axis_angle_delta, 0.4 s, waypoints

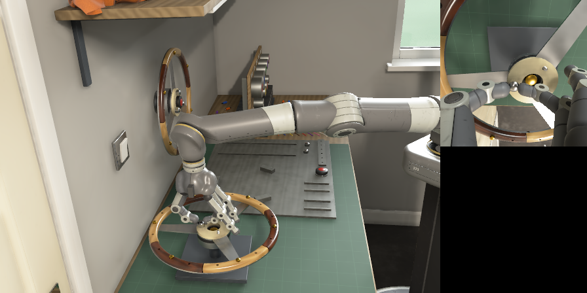R 761 -307 131, -2 2 -100, -70 71 2, 12, tips 0 -18 157, 30 95 176, 0 17 161, -30 104 173. Base. Camera 1310 634 879, -50 -75 -43, -81 58 -6

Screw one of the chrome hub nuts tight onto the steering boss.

position: 0.1 0.0 -0.1; rotation: 0.00 0.03 1.00 18.6; gripper: 1.8; thumb: 0.0 -0.3 0.0; index: 0.0 0.0 0.0; middle: 0.0 0.3 0.0; ring: 0.0 -0.5 0.2
base: 0.0 0.0 0.0
